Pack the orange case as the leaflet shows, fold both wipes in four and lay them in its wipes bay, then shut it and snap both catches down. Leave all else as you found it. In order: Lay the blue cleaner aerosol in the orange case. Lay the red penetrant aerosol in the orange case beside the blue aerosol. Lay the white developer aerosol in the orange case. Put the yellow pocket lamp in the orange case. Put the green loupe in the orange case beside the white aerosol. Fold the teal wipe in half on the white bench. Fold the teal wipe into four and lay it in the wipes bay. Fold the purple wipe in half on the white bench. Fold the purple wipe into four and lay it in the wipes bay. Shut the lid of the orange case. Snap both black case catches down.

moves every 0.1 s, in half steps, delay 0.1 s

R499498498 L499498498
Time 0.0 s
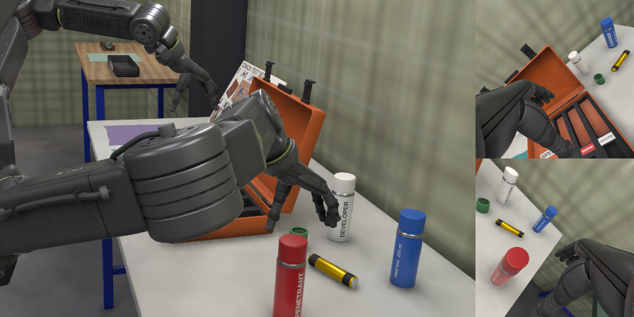C519 R527595453500600500592500539080t513490603i518589604m503590605r489590602l476588586e487548369 L478575553500600500408500461081t513510603i518411604m503410605r489410602l476412586e382530558

hold
Li501500500r500509501l500502501
R497500500 Lm501500500r500536496l502520506
Li502500500m502500500r502554473l505545497
Lr502546457l506552474
Lr502523461l504535460
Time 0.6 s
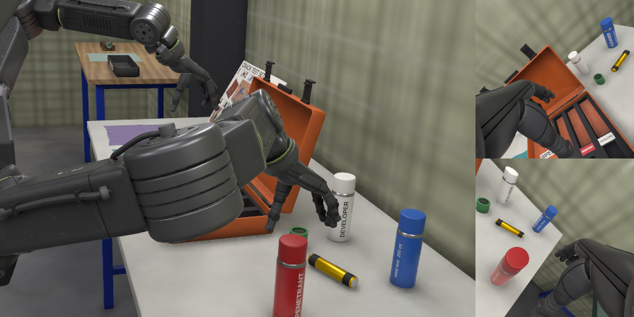C519 R527595453500600500592500539080t513490603i518589604m503590605r489590602l476588586e487548369 L478575553500600500408500461081t513510603i519411604m504410605r489444598l478432591e382530558

Lr501504479
Ll500501486
Lr500500496l501500496
Lr500499496l500500498
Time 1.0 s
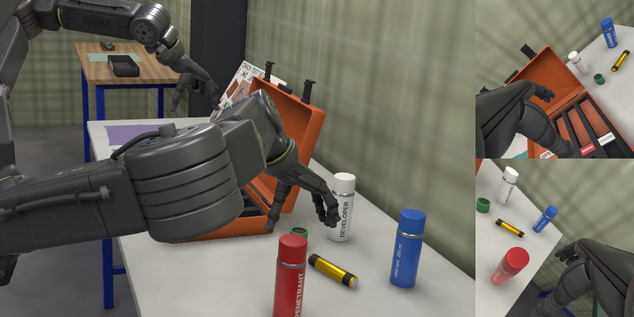C519 R527595453500600500592500539080t513490603i518589604m503590605r489590602l476588586e487548369 L478575553500600500408500461081t513511603i520411604m505410605r492467559l482468552e382530558

Ri501500500r500491501l500498501 Lr500499497
Rm501500500r500464495l502480506 Lr500500499
Ri502500500m502500500r502446473l505455497
Rr502455456l506448474
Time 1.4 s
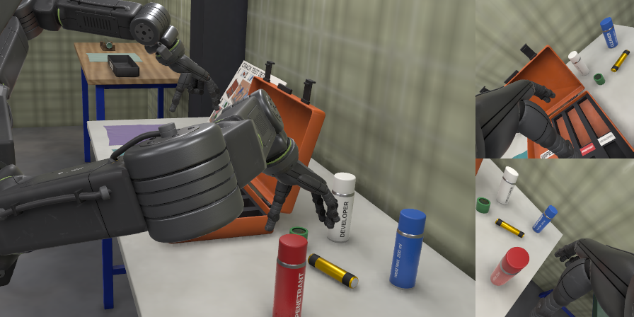C519 R527595453500600500592500539080t513490603i518589604m503590605r489578603l477583588e487548369 L478575553500600500408500461081t513511603i520411604m505410605r492466556l482468550e382530558

Rl504465460
hold
Rl500499486
Ri500499500r500500495l500501495
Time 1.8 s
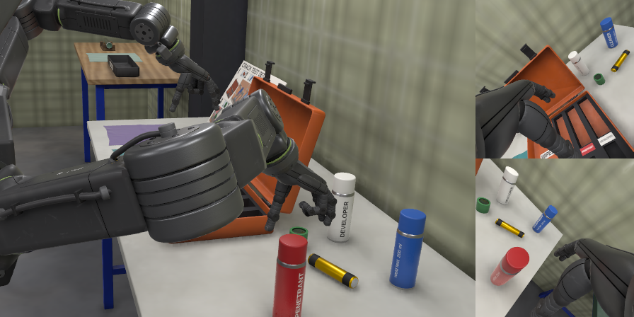C519 R527595453500600500592500539080t513489603i520589604m505590605r491533560l482532555e487548369 L478575553500600500408500461081t513511603i520411604m505410605r492467556l482468550e382530558

R499498498501504504500t500501500i500497501m500499500
R500498497504510512500t500510503i500493502m500495501l501500498
R500498497507518520500t500502501i500498501m500497500
R501500494510524525500t500502501m500497500
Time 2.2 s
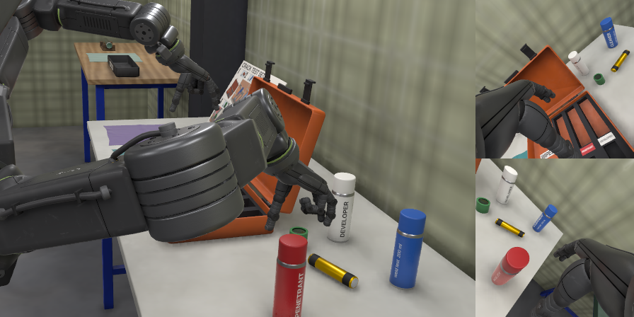C519 R527595453497600501593502537080t513491604i520586605m505588605r491533556l482533550e487548370 L478575553500600500408500461081t513511603i520411604m505410605r492467556l482468550e382530558

R500500493511528529500
R501500492513532532500e499492506
R502498489516534533500
R501498487517534532500
